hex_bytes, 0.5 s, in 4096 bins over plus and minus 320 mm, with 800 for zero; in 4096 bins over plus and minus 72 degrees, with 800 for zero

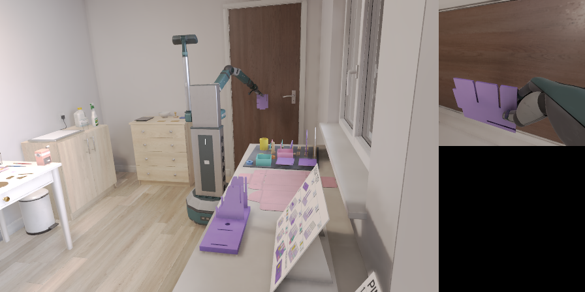R 440 405 3279, 74 67 5, -2 -4 100, 0, tips 16 40 124, 22 54 125, 5 53 125. Base. Camera 669, -1 28 96, 100 5 0

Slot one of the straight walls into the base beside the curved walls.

800800800800800800FFF8008008008008008008008008005CE7FF808
